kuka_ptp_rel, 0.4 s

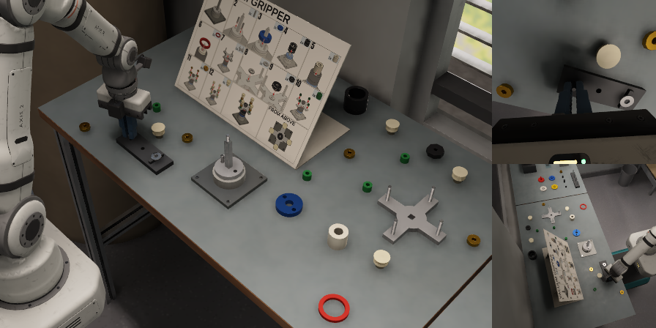R joints -21 19 126 0 36 1, 439 149 33, -1 0 -100, 35 -94 0, 6. Torso joints 448. Base. Camera -183 -833 1068, 50 49 -71, 70 -72 0

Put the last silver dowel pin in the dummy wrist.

PTP_REL {A1 1.98, A2 -4.33, A3 -1.07, A4 0.26, A5 5.03, A6 -4.67}
GRIP(0.0)
